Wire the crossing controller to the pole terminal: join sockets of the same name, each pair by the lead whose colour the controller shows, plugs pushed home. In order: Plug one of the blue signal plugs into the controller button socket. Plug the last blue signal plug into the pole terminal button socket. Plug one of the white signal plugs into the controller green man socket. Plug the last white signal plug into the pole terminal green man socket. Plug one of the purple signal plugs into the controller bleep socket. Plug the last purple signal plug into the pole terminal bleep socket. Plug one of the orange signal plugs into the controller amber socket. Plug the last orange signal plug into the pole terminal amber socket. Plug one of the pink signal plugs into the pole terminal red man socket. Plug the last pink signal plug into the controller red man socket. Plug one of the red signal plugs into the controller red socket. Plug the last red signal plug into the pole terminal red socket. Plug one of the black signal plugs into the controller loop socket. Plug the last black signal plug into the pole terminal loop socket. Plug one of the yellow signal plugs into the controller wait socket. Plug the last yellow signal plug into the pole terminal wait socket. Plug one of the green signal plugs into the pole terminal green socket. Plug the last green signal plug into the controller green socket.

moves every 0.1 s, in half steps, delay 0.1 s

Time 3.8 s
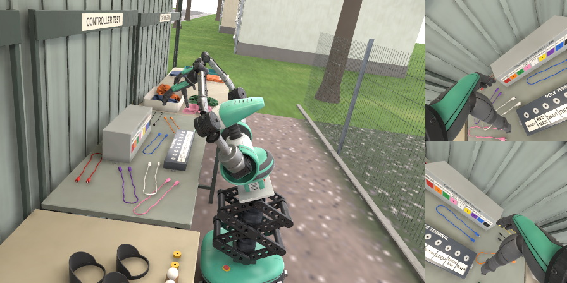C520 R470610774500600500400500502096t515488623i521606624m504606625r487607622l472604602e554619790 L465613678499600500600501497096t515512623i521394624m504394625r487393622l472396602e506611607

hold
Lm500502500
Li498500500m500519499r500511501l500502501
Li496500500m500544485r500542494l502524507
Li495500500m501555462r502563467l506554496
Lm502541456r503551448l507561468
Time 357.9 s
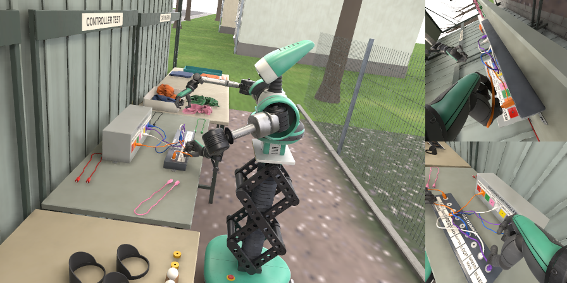C520 R471644767514596474412500453016t517525607i517568608m506544575r490541566l479539560e568601786 L479679677404528498504506400001t518464605i518439607m507456572r490459564l479460558e516620583

L501494536t499512501m499500502
L503496520r500501501
Lt500501500
Lt500497500
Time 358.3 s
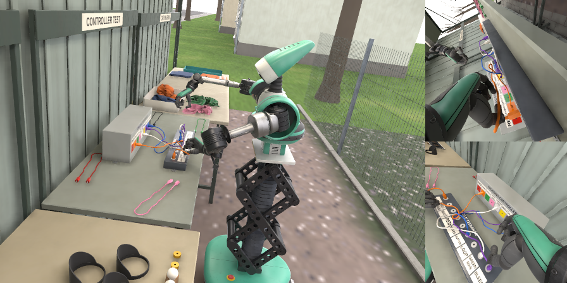C520 R471644768514596474412500453016t517525607i517568608m506544575r490541566l479539560e568601786 L479678683404527498504507400015t517476606i517434608m506457574r490459566l478460560e515621587

hold
L502490500
L506476502t500499500
L512450496
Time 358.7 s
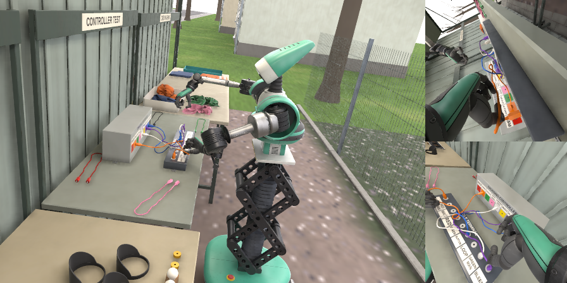C520 R471644767514596474412500453016t517525607i517568608m506544575r490541566l479539560e568601787 L479678683404527498504507400013t517473607i517434608m506457574r490460566l478460560e514621587

L515426485e493458474
L516422451
L515436413
L510454410506494490500e532458407
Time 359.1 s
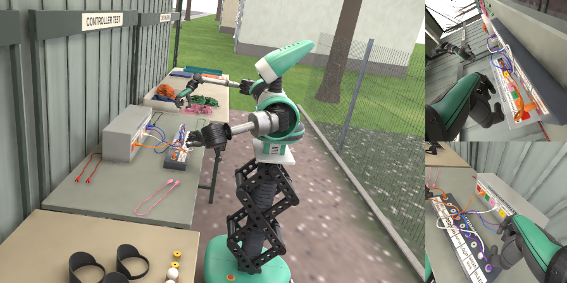C520 R471644768514596474412500453016t517525607i517568608m506544575r490541566l479539560e568601787 L482665679404527498504507400012t517473607i517434608m506457574r490460566l478460560e514614581

L505464434515486475500e527464435
L496472460521478465500
L493480476524474459500t500501500i500499500
L489486480526472457500t500502500i500497500
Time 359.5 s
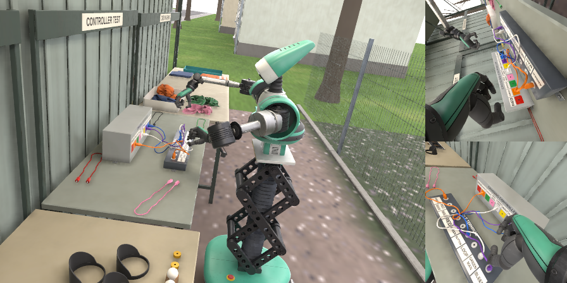C520 R471644767514596474412500453016t517525607i517568608m506544575r490541566l479539560e568601787 L483657663411545492517516403012t517473607i517434608m506457574r490460566l478460560e520606564

L487488476526474457500
L487488470526474457500
L487490467526474457500e521480471
L485494463526474457500e523476471
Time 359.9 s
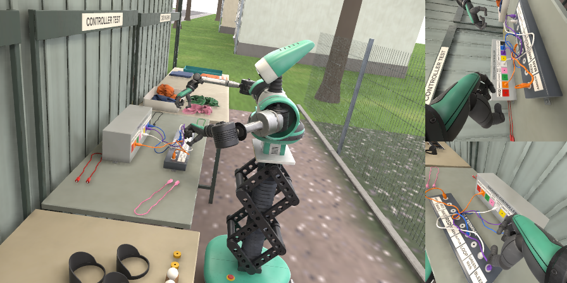C520 R471644768514596474412500453016t517525607i517568608m506544575r490541566l479539560e568601787 L482655659429569488539524411015t517474607i517431608m506457574r490460566l478460560e523604560

L482498461524474457500
L482502457524474457500
L480504455526474457500
L480508453526472457500
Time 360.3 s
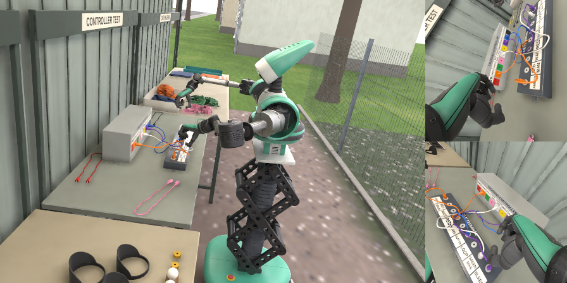C520 R471644768514596474412500453016t517525607i517568608m506544575r490541566l479539560e568601787 L479656650460591493565523427015t517474607i517431608m506457574r490460566l478460560e531600551

L482510453526474455500
L482514455526474455500
L482518453526474457500
L480532445522476461500
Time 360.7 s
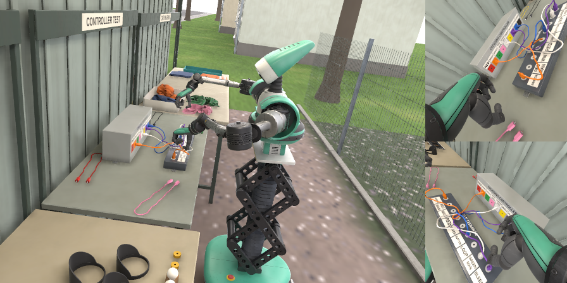C520 R471644767514596474412500453016t517525607i517568608m506544575r490541566l479539560e568601787 L476659641491599507583511445015t517474607i517431608m506457574r490460566l478460560e537599546

L477550431519480467500
L479576431513488477500e522512487
L482598441e510518496
L488608460e498526504
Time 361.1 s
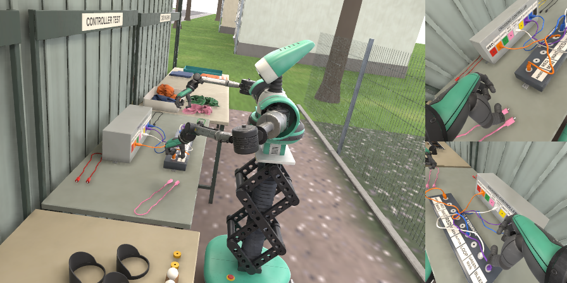C520 R471644767514596474412500453016t517525607i517568608m506544575r490541566l479539560e568601787 L472668629509598518590500456015t517474607i517431608m506457574r490460566l478460560e541600544

L495608480e488534512
L500584494
L500554500
L500528500
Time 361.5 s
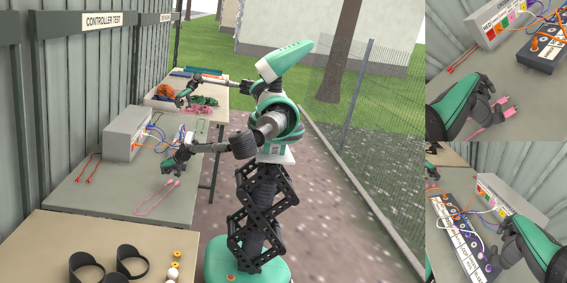C520 R471644767514596474412500453016t517525607i517568608m506544575r490541566l479539560e568601787 L471689624510598519590500456015t517474607i517431608m506457574r490460566l478460560e539606546

L500510500500498500500
hold
hold
L504500510
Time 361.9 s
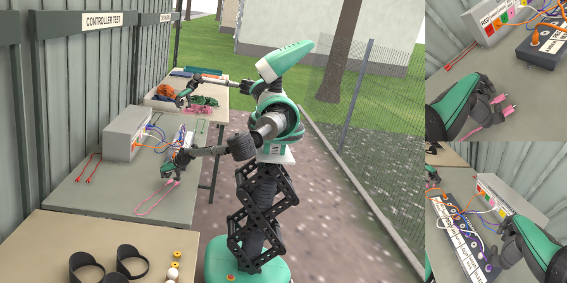C520 R471644767514596474412500453016t517525607i517568608m506544575r490541566l479539560e568601787 L471693624509598519590500456015t517474607i517431608m506457574r490460566l478460560e538608546

L507500522
L511500538500498502500
L512502548
L514510545502498502500
